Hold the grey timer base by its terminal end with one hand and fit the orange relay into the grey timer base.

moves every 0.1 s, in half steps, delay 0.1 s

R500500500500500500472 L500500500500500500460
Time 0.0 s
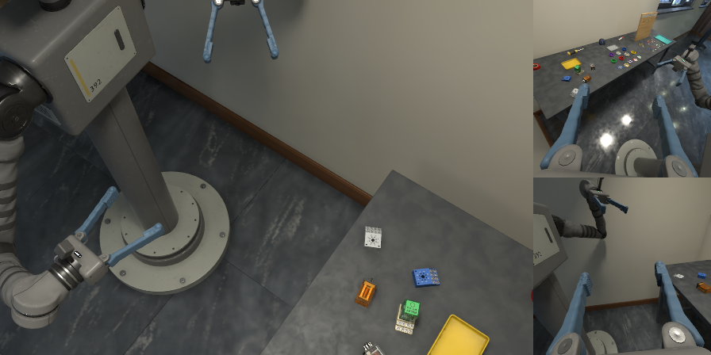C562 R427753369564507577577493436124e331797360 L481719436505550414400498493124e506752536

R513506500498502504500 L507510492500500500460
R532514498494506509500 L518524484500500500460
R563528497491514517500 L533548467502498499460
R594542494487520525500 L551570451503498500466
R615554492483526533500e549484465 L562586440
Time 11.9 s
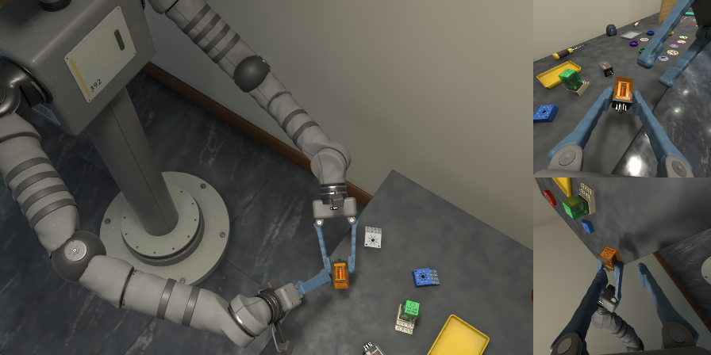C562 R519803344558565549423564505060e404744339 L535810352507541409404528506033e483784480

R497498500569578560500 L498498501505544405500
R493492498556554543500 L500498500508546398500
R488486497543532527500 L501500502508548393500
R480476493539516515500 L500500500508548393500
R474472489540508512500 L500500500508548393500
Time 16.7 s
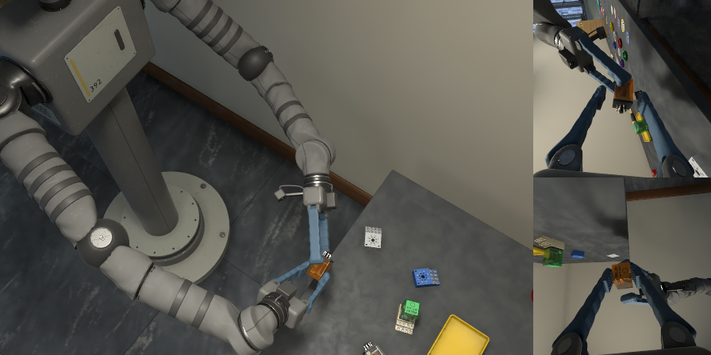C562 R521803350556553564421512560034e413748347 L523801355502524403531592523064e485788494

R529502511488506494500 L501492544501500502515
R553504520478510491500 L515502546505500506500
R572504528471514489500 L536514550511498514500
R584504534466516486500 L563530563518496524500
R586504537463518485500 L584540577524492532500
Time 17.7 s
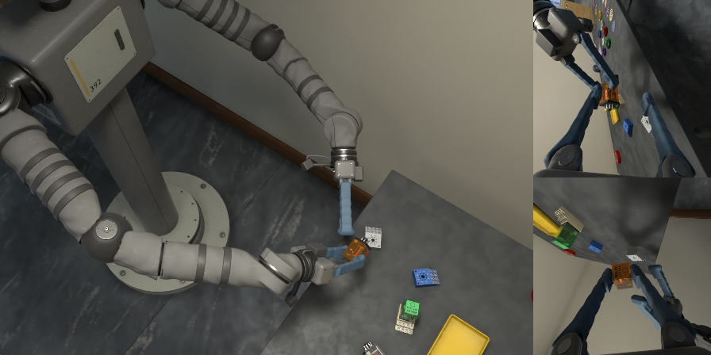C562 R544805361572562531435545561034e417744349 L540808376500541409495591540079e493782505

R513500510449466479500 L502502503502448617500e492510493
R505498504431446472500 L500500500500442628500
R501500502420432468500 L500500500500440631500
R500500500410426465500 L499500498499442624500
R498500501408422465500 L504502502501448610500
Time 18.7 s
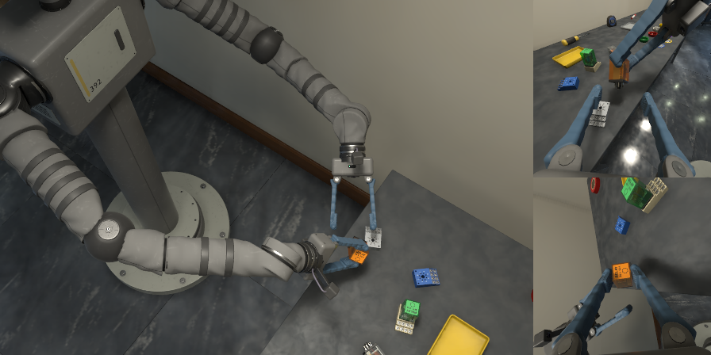C562 R546805362573562527468567433034e417746350 L548812383500548412401511507079e494781503

R501500502422436471500 L572544561524488525500
R506502505441456479500 L547536535515492516500
R514502515459480486500 L525526513
R523502527466500491500
R528504539467510493500
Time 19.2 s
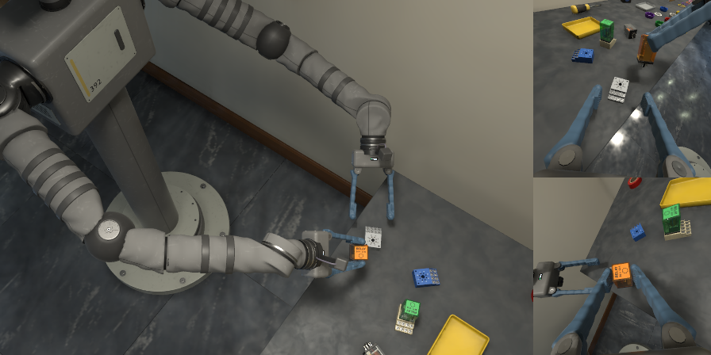C562 R548806364575563522498536407034e418746350 L558819390498557418400499502079e497775500

R528502547464514492500
R523502550464514492500
R517502552464514492500
R514502555464514492500
R512500549467514493500
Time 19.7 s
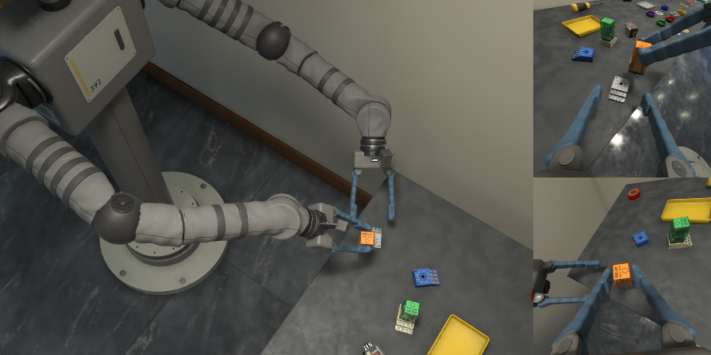C562 R552807373578562500490512401034e425736356 L558819390498557418400500502079e497775499

R510496540472512493500
R506494528481510495500
hold
hold
R500500500
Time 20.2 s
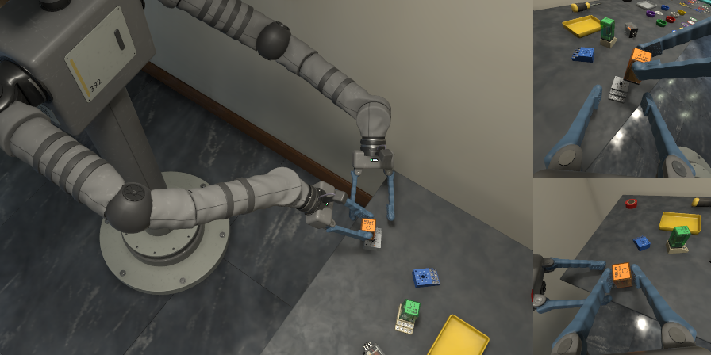C562 R553806379580559487484499401034e428737361 L558819390498557418400500502079e497775500

hold
hold
R507504500501492504500 L500510493
R514506499502486506500e510486513 L500520487
R524512499502478509500 L500534477502500499500
R529516498502476509500 L501540474
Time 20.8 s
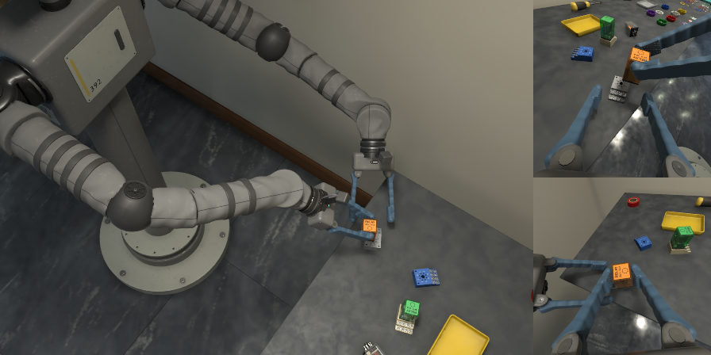C562 R555808379579561492490500401034e430735362 L558822389498557418400500502079e496774497

R524516499502480506500 L499536476
R516512498 L499528483500498500460
R507508500 L499518488500498500460
R503506500500498500500 L500510493500498500460
L501506494
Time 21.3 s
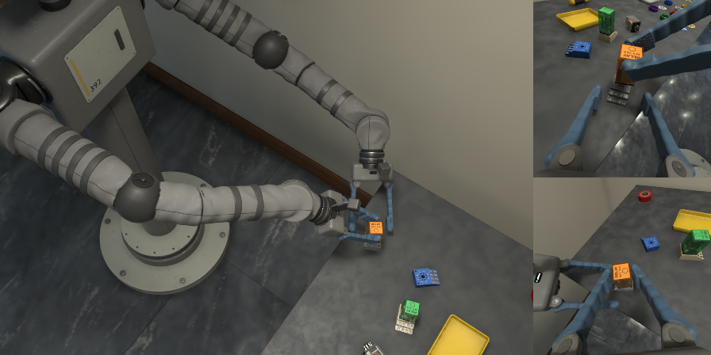C562 R558810379577563499499500400034e432736366 L558827385499557418400500501073e495774491

L502502499500500500460
L502500499500500500460
L500500500501500502490
L500500500500500500490
L500500500502500499490
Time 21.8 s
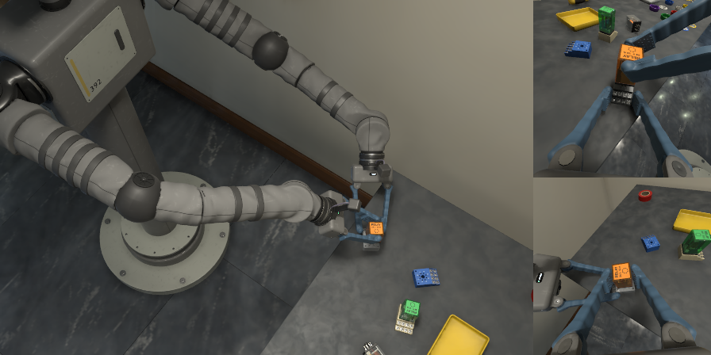C562 R558810379577563499499500400034e432736366 L558827385499557418400500501039e495774490

hold
hold
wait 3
R498500497500502500500 L500502500
R498502494500504500500 L500504500
R498506494499506498500 L500506500
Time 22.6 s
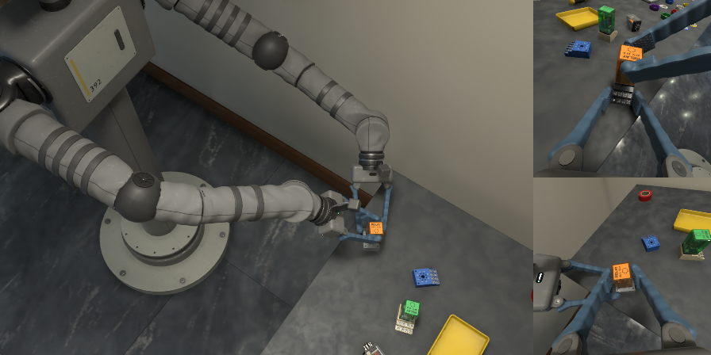C562 R558810378577563499499500400034e432736366 L558827385499558418400500501039e495774490

R498510494
R498514497498504501500 L500506500
R499516498
R500514500
R500512500500500500500
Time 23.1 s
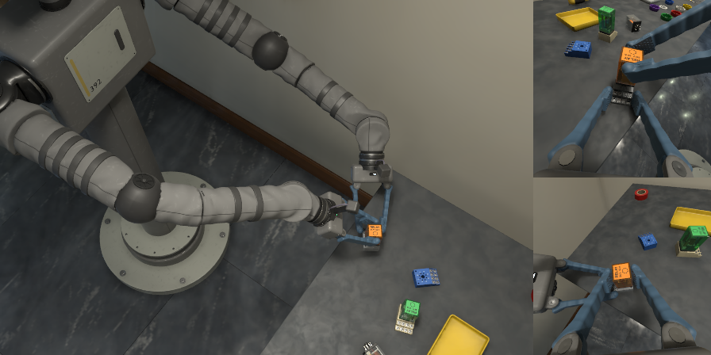C562 R558812378577564496496499400034e432737367 L558827385499557418400500501039e495774490

hold
hold
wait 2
R499508498
R499514498
R497518500
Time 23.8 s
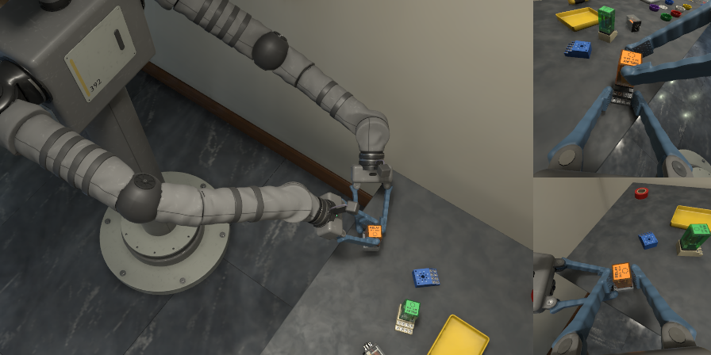C562 R558813378577563497496500400034e432738367 L558827385499557418400500501039e495774490

R497522500
R497526500
R497528500
R496532498
R494536499
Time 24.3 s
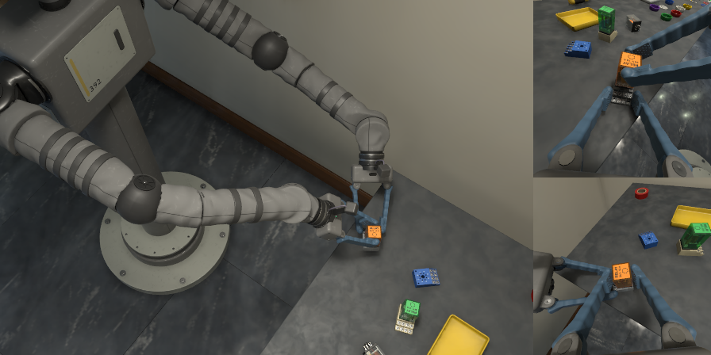C562 R558814378578563497496499400034e432740367 L558827385499557418400500501039e495774490

R494540499
R494544499
R494548499
R494548499
R502502499500500500500 L502502499500500500500
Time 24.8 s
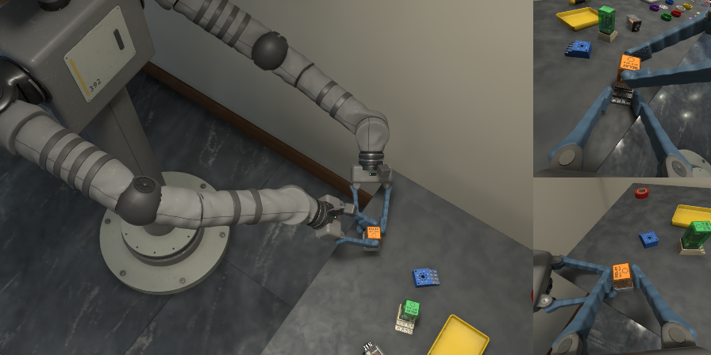C562 R558815378579562497496500400034e432741367 L558827385499557418400500501039e495774490

R500502500500500503500
hold
hold
hold
hold
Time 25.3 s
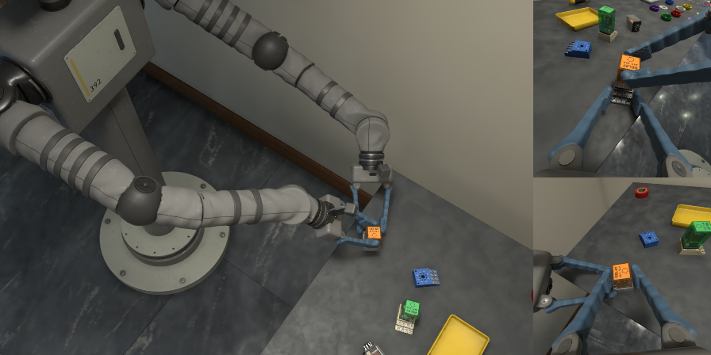C562 R558815378578562497496499400034e432741366 L558827385499557418400500501039e495774490

R497500500500500503500
R497498500
R497496500
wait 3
R498494501
hold
R498492501
hold
R498492501501500502500
R498494501
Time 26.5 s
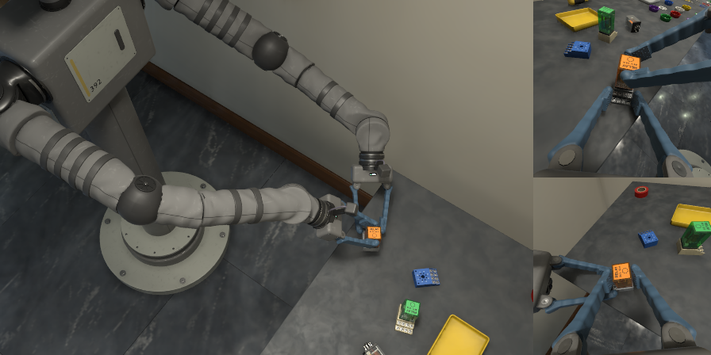C562 R558815378578563496496499400034e432740367 L558827385499557418400500501039e495774490

hold
hold
R498496501 L503502500
R498498501500500500522 L503500500502500499525
R498500501
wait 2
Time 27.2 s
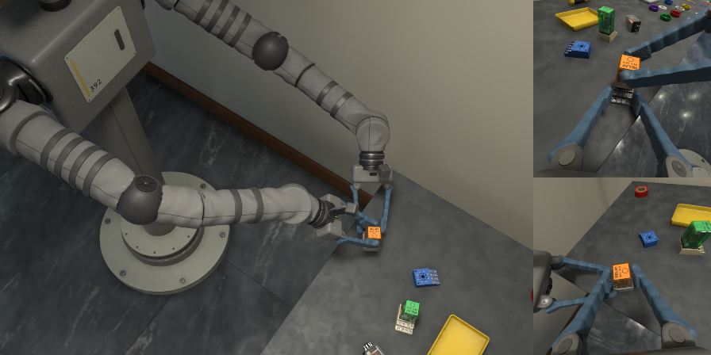C562 R557815378577563496496499400047e432740367 L558827385499558418400500501055e495773490

hold
hold
R499498498 L500498500
R494490499 L500490507
R487480500 L499482516
R474464502 L499466528
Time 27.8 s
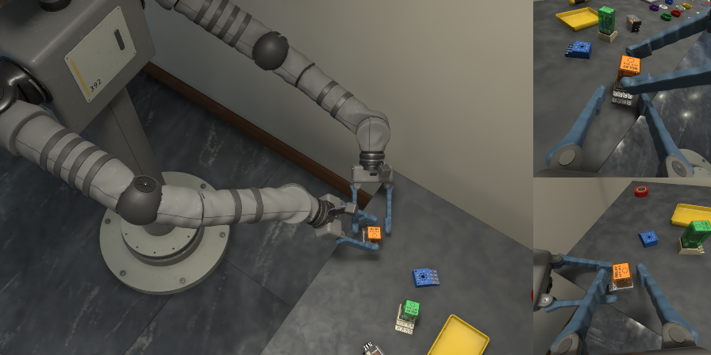C562 R557815378577563496496499400056e431739365 L558826385499558418400500501064e495774491

R461448502 L499450541
R448430502e463436442 L499434554
R441420502 L499426561
R446426501 L501430557498500501500
R454440502 L500442546
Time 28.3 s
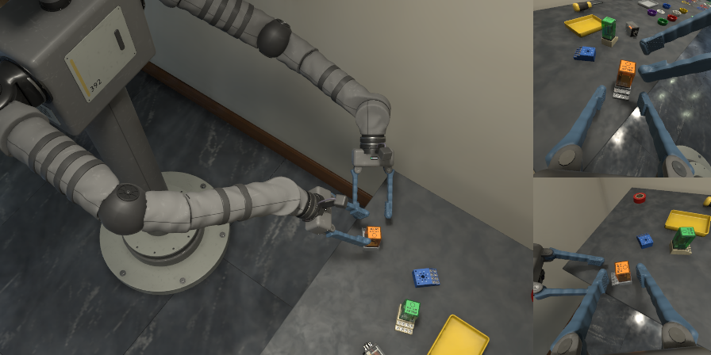C562 R549803378578563496496499400056e424728355 L558816394500558418400501501064e499774507

R471462502 L499464528
L499482516
hold
hold
hold
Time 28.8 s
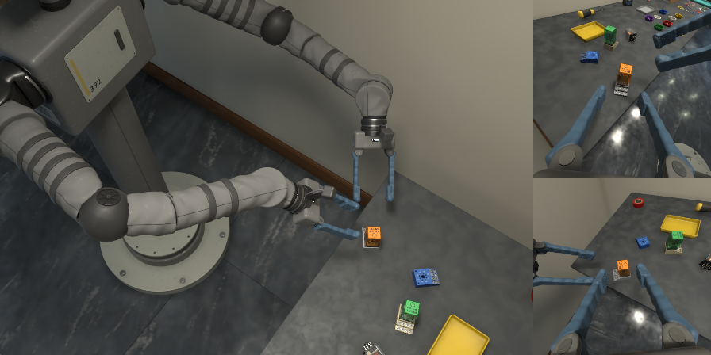C562 R544797378578563496496499400056e421724352 L558810399499557418400500501064e499773511

hold
hold
hold
hold
hold
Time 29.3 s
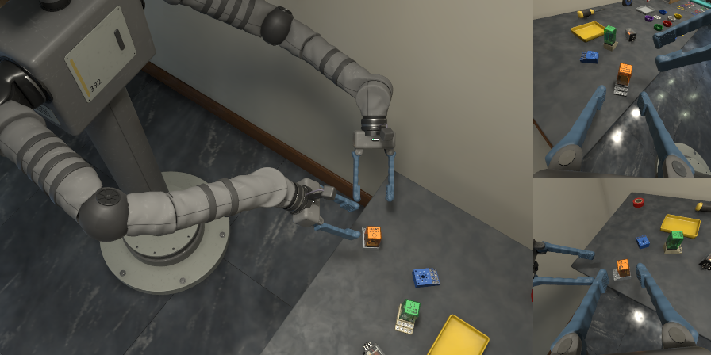C562 R544797378577563496496499400056e421724352 L558810399499557418400500501064e499773511

hold
hold
hold
hold
hold
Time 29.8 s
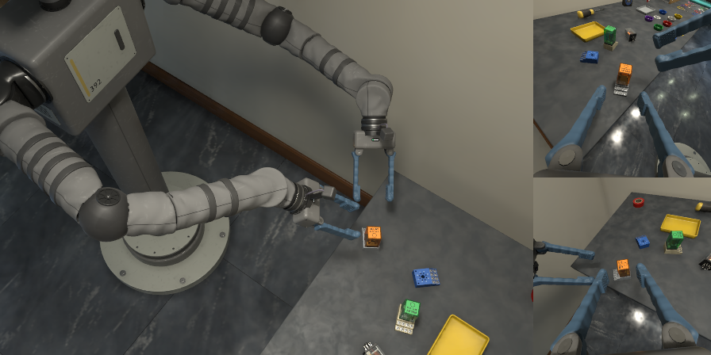C562 R544797378577563496496499400056e421724352 L558810399499557418400500501064e499773511

done
